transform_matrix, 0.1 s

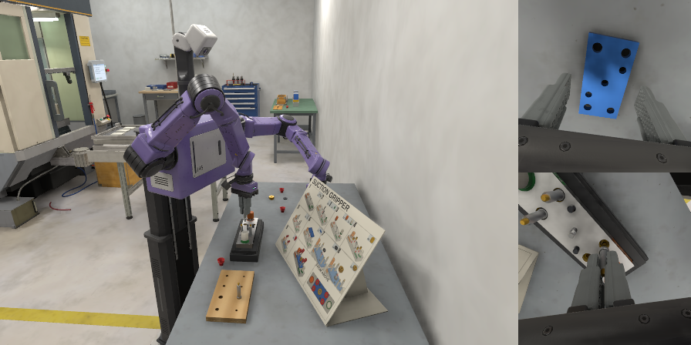R 246 48 116, 0 0 -100, -100 10 0, 9. L 443 308 40, 0 0 -100, 92 -38 0, 76. Base. Camera 887 -926 689, -48 81 -34, 86 50 -2
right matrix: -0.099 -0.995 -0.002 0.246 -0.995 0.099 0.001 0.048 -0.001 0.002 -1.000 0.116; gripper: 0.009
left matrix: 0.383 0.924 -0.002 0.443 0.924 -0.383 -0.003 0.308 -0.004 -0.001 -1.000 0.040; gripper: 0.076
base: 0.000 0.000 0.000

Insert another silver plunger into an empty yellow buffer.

right matrix: -0.098 -0.995 -0.002 0.246 -0.995 0.098 0.001 0.048 -0.001 0.002 -1.000 0.113; gripper: 0.000
left matrix: 0.383 0.924 -0.002 0.443 0.924 -0.383 -0.004 0.308 -0.004 -0.001 -1.000 0.040
